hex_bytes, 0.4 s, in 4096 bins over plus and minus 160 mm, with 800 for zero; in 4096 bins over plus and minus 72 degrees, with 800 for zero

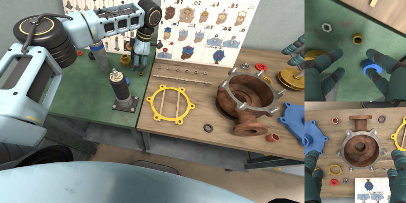R 365 169 210, 0 100 0, -98 0 21, 112, tips 19 -66 131, 19 66 131, -19 66 131, -19 -66 131. L -73 402 454, -28 96 -6, 23 1 -97, 36, tips 18 25 131, 19 -27 131, -19 -26 131, -19 27 131. Base. Camera 1289, 0 85 53, 100 0 0

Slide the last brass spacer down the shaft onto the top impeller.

7FF7FC80280080080000080080080080080080080080080080080080080A82284080B7D7832C3A8007DD80080083E8008008048008007F8800800800800
